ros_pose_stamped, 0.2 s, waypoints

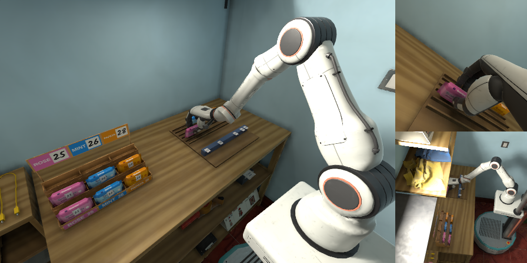R 762 -23 895, 35 5 -93, 93 13 36, 19, tips 21 45 177, 34 86 178, 9 85 178, -14 58 82, -31 59 74. Base. Camera 56 459 1493, 65 -48 -59, -57 -82 4
pose: {position: {x: 0.7618, y: -0.0234, z: 0.8954}, orientation: {x: 0.645, y: 0.742, z: 0.135, w: 0.120}}
gripper: {position: 0.0190}
thumb: {thumb_x: 0.0212, thumb_y: 0.0453, thumb_z: 0.1766}
index: {index_x: 0.0335, index_y: 0.0861, index_z: 0.1779}
middle: {middle_x: 0.0091, middle_y: 0.0852, middle_z: 0.1777}
ring: {ring_x: -0.0141, ring_y: 0.0581, ring_z: 0.0815}
little: {little_x: -0.0309, little_y: 0.0589, little_z: 0.0737}
base: {forward: 0.0000, left: 0.0000, turn_left: 0.000}

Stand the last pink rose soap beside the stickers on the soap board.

pose: {position: {x: 0.7081, y: -0.0281, z: 0.8936}, orientation: {x: 0.652, y: 0.743, z: 0.116, w: 0.103}}
gripper: {position: 0.0045}
thumb: {thumb_x: 0.0221, thumb_y: 0.0550, thumb_z: 0.1740}
index: {index_x: 0.0331, index_y: 0.0829, index_z: 0.1767}
middle: {middle_x: 0.0088, middle_y: 0.0811, middle_z: 0.1763}
ring: {ring_x: -0.0142, ring_y: 0.0588, ring_z: 0.0802}
little: {little_x: -0.0305, little_y: 0.0592, little_z: 0.0728}
base: {forward: -0.0001, left: 0.0002, turn_left: 0.000}
